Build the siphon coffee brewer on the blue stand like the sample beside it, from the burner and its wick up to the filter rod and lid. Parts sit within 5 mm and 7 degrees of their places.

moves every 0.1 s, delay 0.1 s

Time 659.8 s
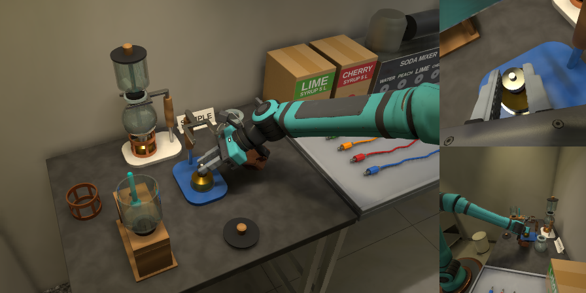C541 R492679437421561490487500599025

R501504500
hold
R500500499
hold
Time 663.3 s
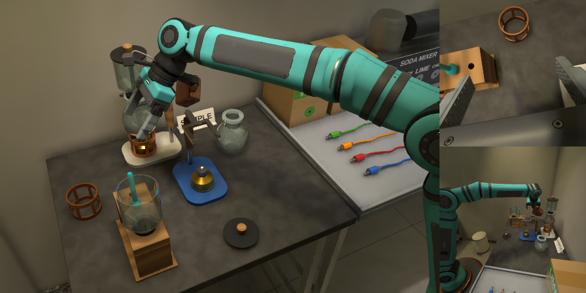C541 R450640432447581474456500590097

R459548484495502510500
R464553483495503512500
R468555484494505513500
R471553484495505512500
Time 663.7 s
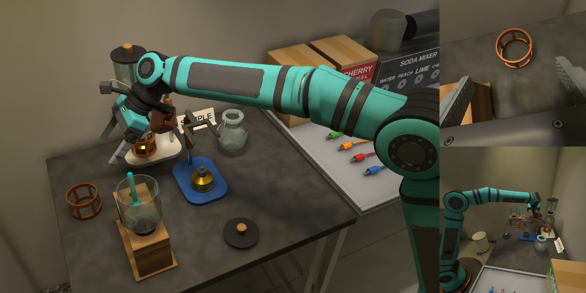C541 R434656426440575471457500590097

R475547485496504510500
R479537488497503508500
R484526491
R489516494499502503500
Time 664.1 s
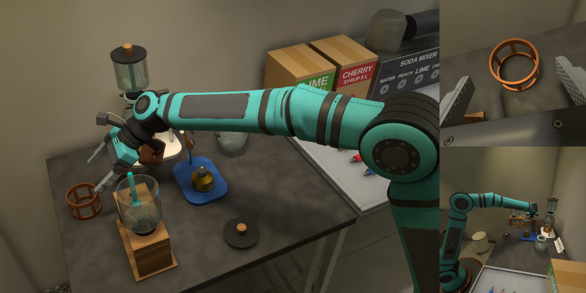C541 R424673420430565470461500592097

R493509496
R496503498
R498501499
hold
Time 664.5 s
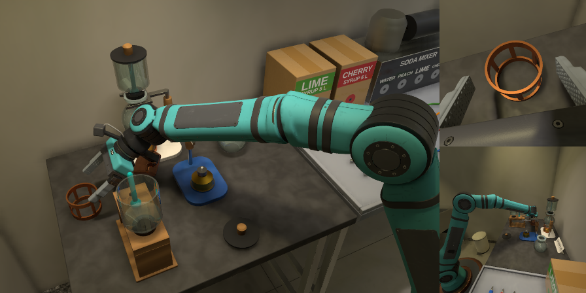C541 R421678419428563471462500593097

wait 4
R502498501
hold
hold
hold
